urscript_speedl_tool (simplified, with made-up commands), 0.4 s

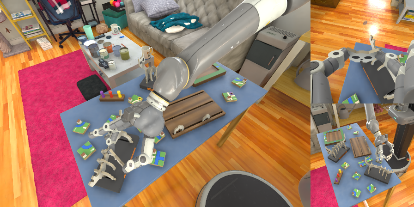R -117 418 152, -58 57 -58, -71 -1 71, 50, tips 0 -38 175, 30 103 173, 0 36 178, -30 94 176. Camera 638, -3 77 63, 100 4 0

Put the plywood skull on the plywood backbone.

speedl(in_tool([0.109, 0.056, 0.112, 0.59, 0.02, -0.41]), a=5)
rq_move(196)
set_thumb([0.000, 0.000, 0.000])
set_index([0.000, 0.000, 0.000])
set_middle([0.000, 0.000, 0.000])
set_ring([0.000, 0.000, 0.000])
